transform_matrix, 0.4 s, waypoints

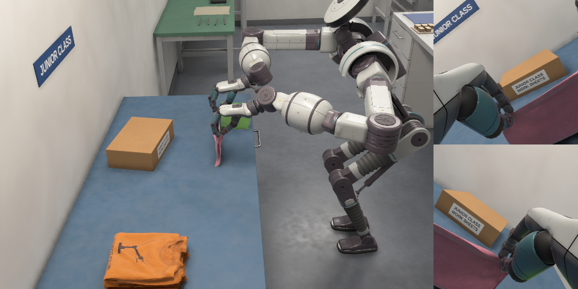R 753 188 937, 42 0 -91, 91 0 42, 0, tips 21 53 151, 30 68 154, 6 67 153. L 737 417 941, 42 0 -91, -91 1 -42, 0, tips 23 -51 151, 31 -68 154, 6 -64 152. Base. Camera 682 2127 1892, 4 -86 -51, -100 -2 -4
right matrix: 0.002 0.909 0.417 0.753 1.000 -0.001 -0.003 0.188 -0.002 0.417 -0.909 0.937; gripper: 0.000; thumb: 0.021 0.053 0.151; index: 0.030 0.068 0.154; middle: 0.006 0.067 0.153
left matrix: -0.009 -0.909 0.417 0.737 -1.000 0.009 -0.001 0.417 -0.003 -0.417 -0.909 0.941; gripper: 0.000; thumb: 0.023 -0.051 0.151; index: 0.031 -0.068 0.154; middle: 0.006 -0.064 0.152
base: 0.000 0.000 0.000

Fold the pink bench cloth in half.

right matrix: 0.002 0.909 0.417 0.759 1.000 -0.001 -0.003 0.187 -0.002 0.417 -0.909 0.936; thumb: 0.025 0.072 0.143; index: 0.029 0.054 0.148; middle: 0.006 0.063 0.150
left matrix: -0.009 -0.909 0.417 0.739 -1.000 0.009 -0.001 0.417 -0.003 -0.417 -0.909 0.940; thumb: 0.024 -0.070 0.144; index: 0.029 -0.053 0.148; middle: 0.006 -0.061 0.151
